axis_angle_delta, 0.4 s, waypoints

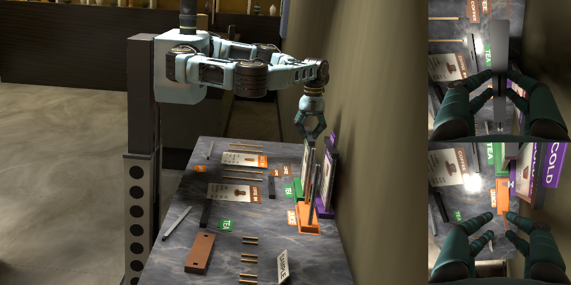R 507 -162 319, 4 0 -100, 100 -2 4, 20, tips 18 -18 131, 19 18 131, -19 18 131, -19 -18 131. L 536 45 251, 0 0 -100, 100 0 0, 18, tips 18 17 130, 19 -17 131, -19 -17 131, -19 17 131. Base. Camera 321 -1623 782, -9 94 -34, 99 11 5

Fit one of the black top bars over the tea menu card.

right position: 0.0 0.0 0.0; gripper: 2.0; thumb: 0.0 0.1 0.0; index: 0.0 0.0 0.0; middle: 0.0 0.0 0.0; ring: 0.0 0.0 0.0
left position: 0.0 0.0 -0.1; rotation: 0.78 0.63 -0.01 0.5; gripper: 3.5; thumb: 0.0 1.1 0.0; index: 0.0 -1.0 0.0; middle: 0.0 -1.1 0.0; ring: 0.0 1.1 0.0
